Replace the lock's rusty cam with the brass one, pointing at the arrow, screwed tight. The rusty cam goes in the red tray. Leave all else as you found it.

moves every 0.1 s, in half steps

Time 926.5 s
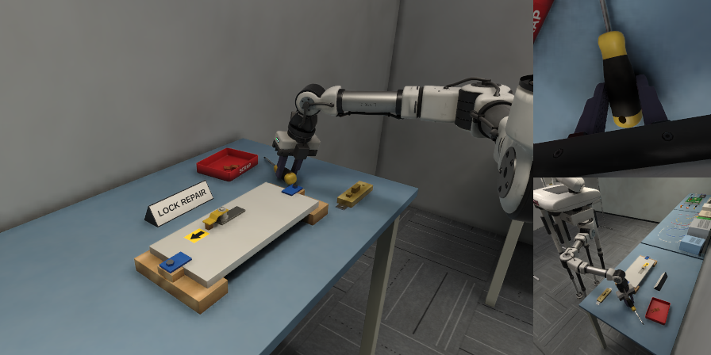C527 R516613484477596518592516536033e608549430

R500470500
R499440497499502502500
R496418492497506505500e503470499
R489400483493512510500
R483398475491518513500
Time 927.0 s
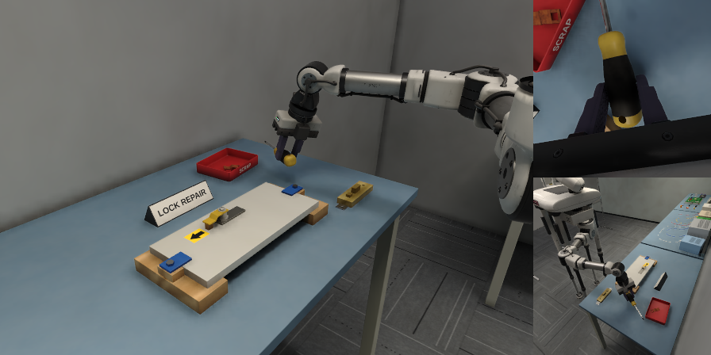C527 R515597482474595517593520531033e609542430

R478406469486522517500
R475418465482526520500
R475430462481528521500
R475434462482528520500
R472440462480526520500
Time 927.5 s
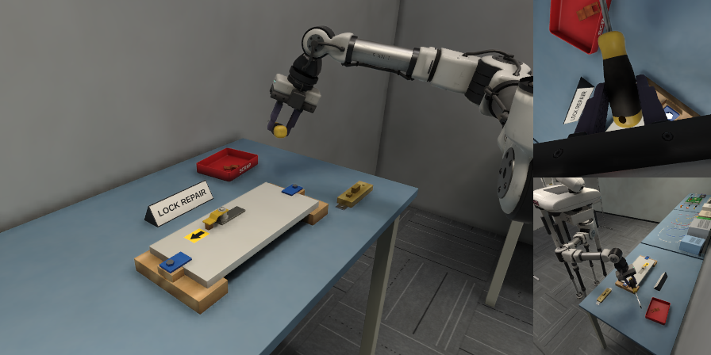C527 R509576474462592511592538505033e611536429

R472444462478524519500
R474450464478524519500
R475452462478526519500
R475456462476526518500
R474460464475524517500
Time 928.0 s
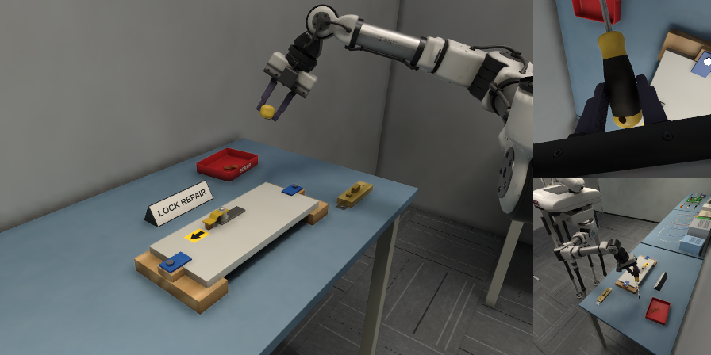C527 R502562464448586503583551475033e612535428

R474466464475524517500
R475470462476524515500
R475474462475522517500
R476478463473522516500
R475484465471522515500
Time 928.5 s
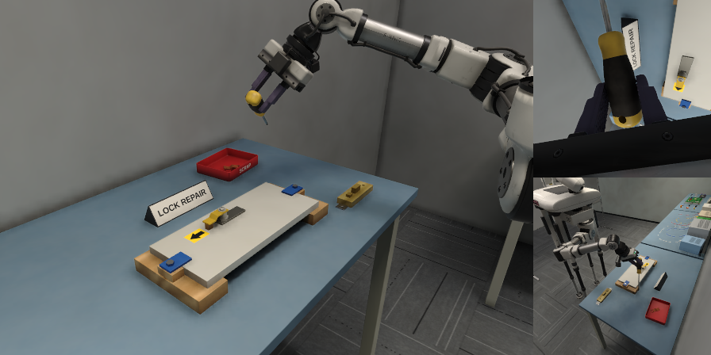C527 R495555454437577496567552447033e613536428

R474488464471522515500
R475492462471520515500
R476494463471520515500
R476496463470520513500
R475498462470518513500
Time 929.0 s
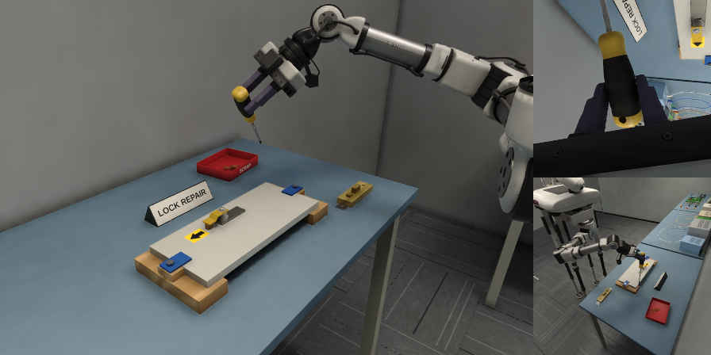C527 R489553446427568491550543425033e614540428

R475496462470516513500
R476496463468516512500
R476496463466516511500
R476498463466516511500
R476498463466516511500
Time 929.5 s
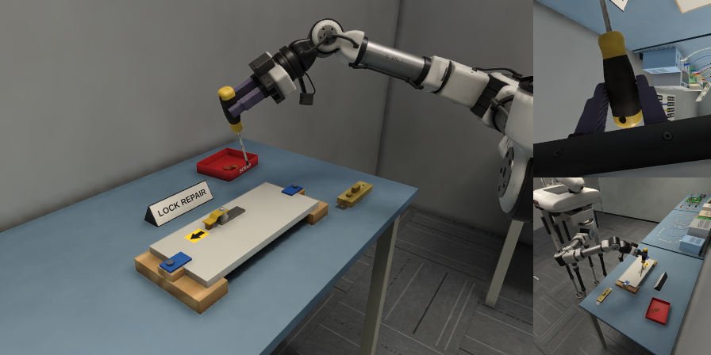C527 R482552435417554484532521407033e615545428

R478496464466514511500
R477496466466512511500
R477500466466512511500
R479502470470510509500
R484504473477508506500
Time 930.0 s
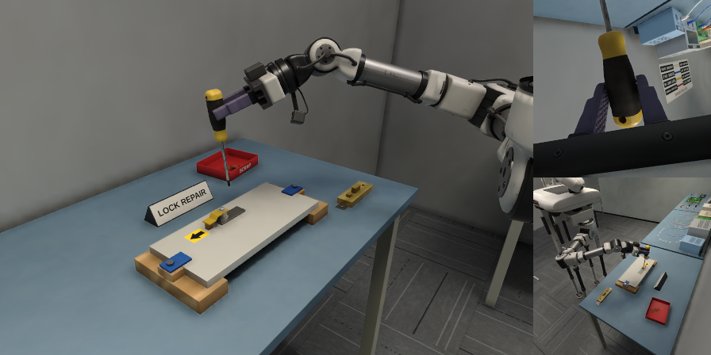C527 R476551426411540480520495402033e615550428

R491508485485504505500
R496508492
R500504500497500501500
R500502500
hold
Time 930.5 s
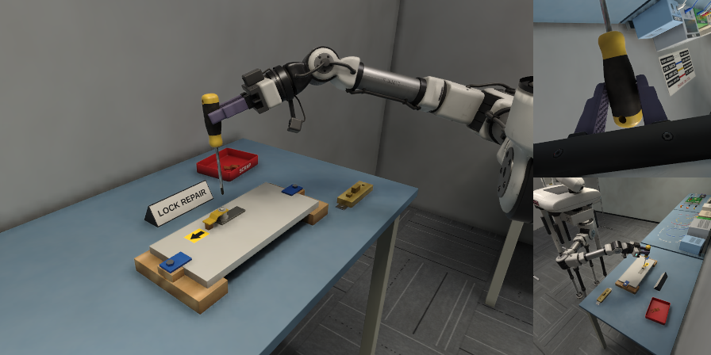C527 R474553424410537479518488402033e615552428

R500500500
R501500498
R504498491503500502500
R507498478507500504500
R514500461511500509500
R517504452514500512500
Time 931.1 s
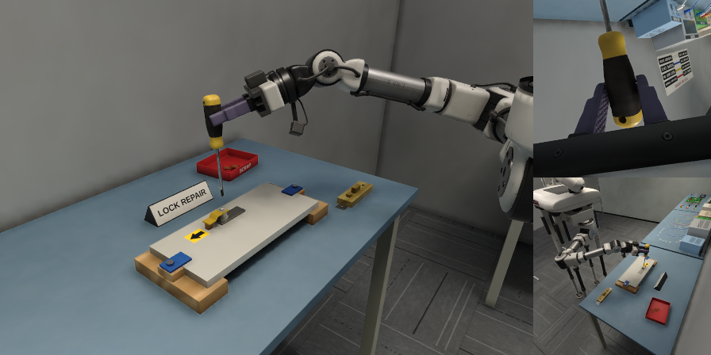C527 R476553420408535481518493402033e617551427

R513512458511500509500e524506489
R508516474507498504500e516510494
R503512488503498502500e507508497
R502504497502500501500e501502498
hold
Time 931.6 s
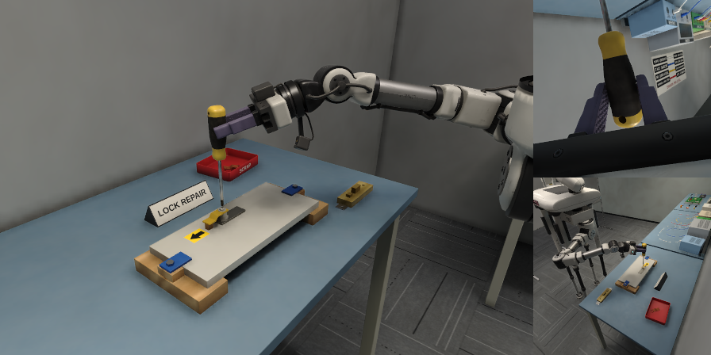C527 R478555413407532482519500402033e621552425

hold
R499504502
R501506503
R502508501
R502510501
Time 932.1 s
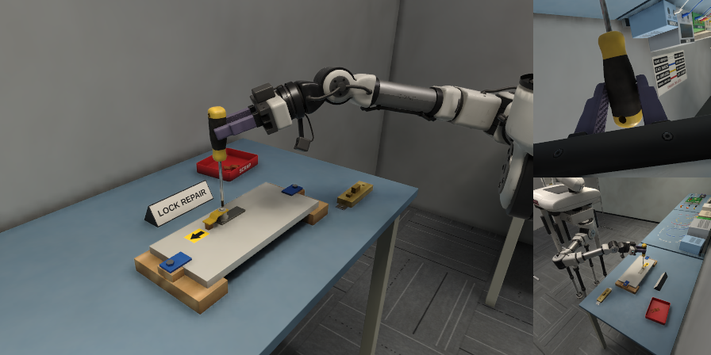C527 R478556414407532483518500402033e621553425

R500510500
R500508500
R500506500501506498500
R499506502499512497500
R499508502501522496500
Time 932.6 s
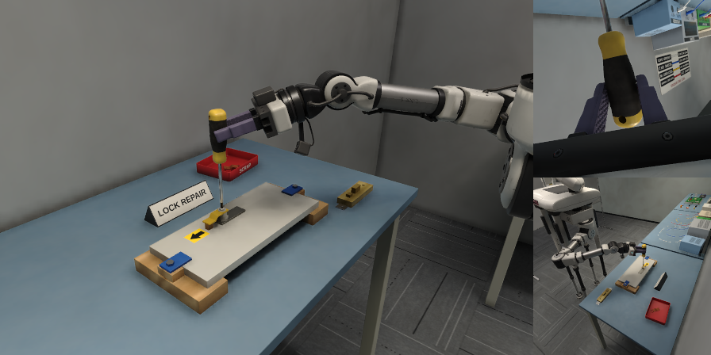C527 R478557414406531486514500401033e622550425

R500508500501530496500
R500508500502536497500
R501508503499540497500e467596507
R499508504497542498500e453590510
R500508507498544499500e445564511
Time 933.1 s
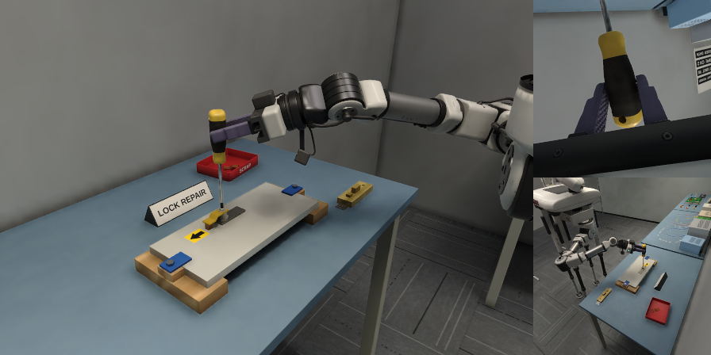C527 R478557414406531516483501401033e618560426

R498506506498544499500e437538516
R500506507498544499500
R500506507498544499500
R500506507500544500500
R500504507500544500500
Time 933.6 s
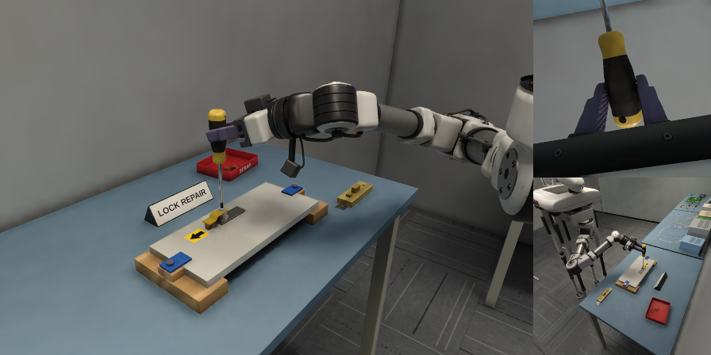C527 R478557414418532548449500414033e600565430

R502504508500544500500e409484514
R502506508500544500500e412462514
R503504507502542501500e414444510
R501504506502534501500e429446506
R501504506502524501500e451458501
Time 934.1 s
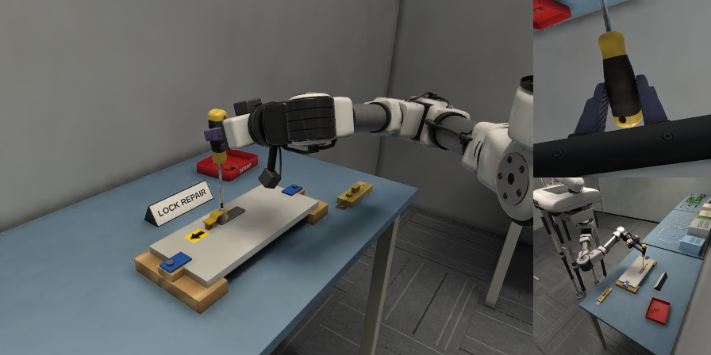C527 R479557415436532570426500432033e580555433

R501504506502516501500
hold
R500504507500506500500
hold
hold
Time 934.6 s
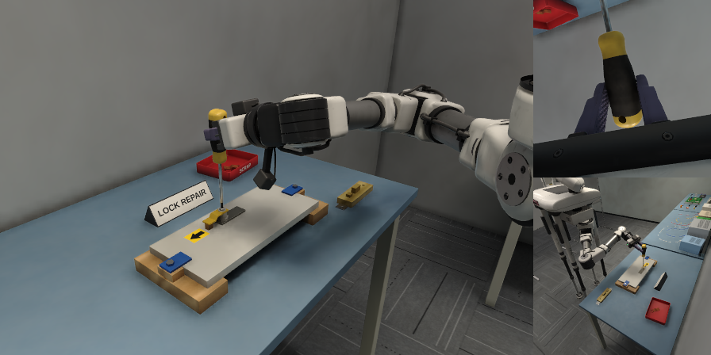C527 R479557415440532574422499437033e578553433

R499500504503500499500e508486503
R498496503503494499500e519470503
R498484503e518454505
R493472503502496497500e509434501
R468468501500496488500e481420497
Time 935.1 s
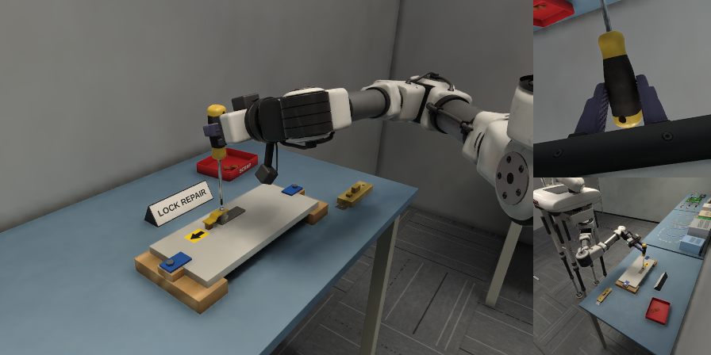C527 R478554415438532572424501435033e581544433

R439474498495492478500e454436494
R417484495495486471500e436454489
R408496494495482468500
R405502495495482468500
R405504495492480468500
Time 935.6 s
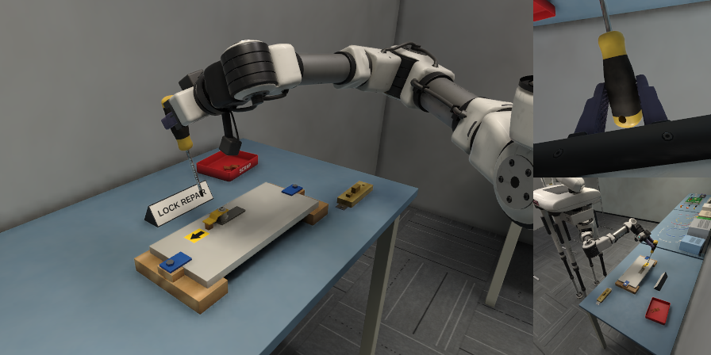C527 R458551415441551563435516426033e565532430

R405506495494478470500
R405504495494478470500
R405504495493476471500
R408504494492476473500
R424504495494480480500
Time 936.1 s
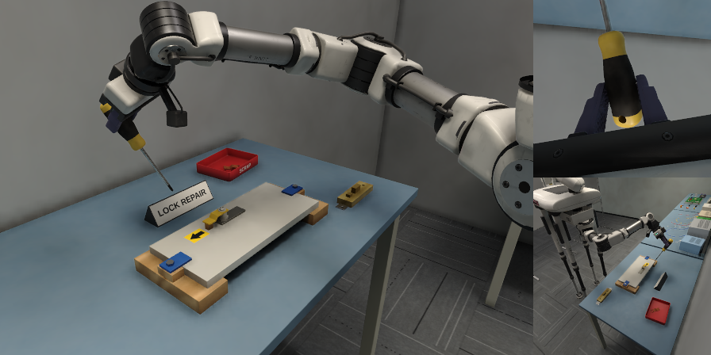C527 R433553413446570547457525413033e545528422

R446502495499482483500
R472502498512472482500
R490500501526456474500
R501500503542438465500e503490499
R502500501555424457500
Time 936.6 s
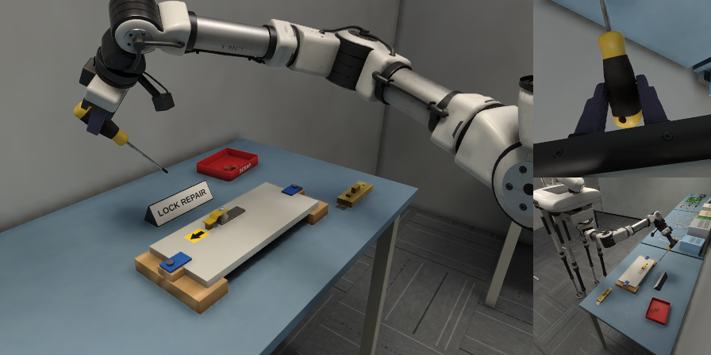C527 R426553413448575541494545411033e539525418

R500502500560416453500
R500500500561414451500
R502498501558414452500
R502500501560414453500
R500500500561414451500
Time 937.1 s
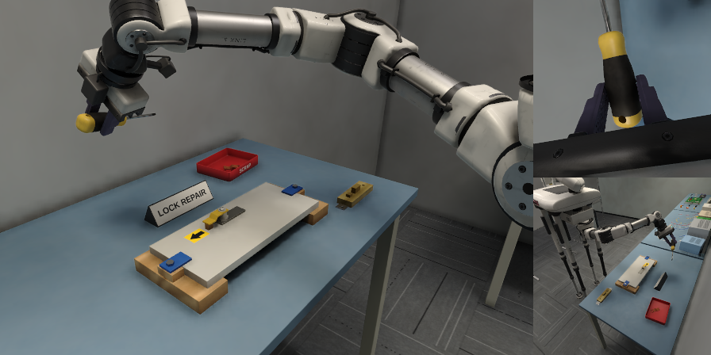C527 R426553413448575541570565470033e541518417

R499500497561414451500
R501498498561414451500e500500500
R502500501560416453500e498510503
R499502502551428459500
R498500499538444468500
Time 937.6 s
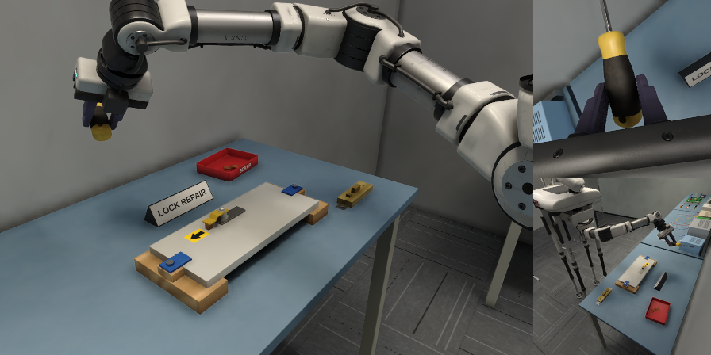C527 R426553413448575542580524555033e542516416

R495498497520464477500
R489500498504478483500
R481504497495480482500
R476510496492474480500
R474520492490470479500
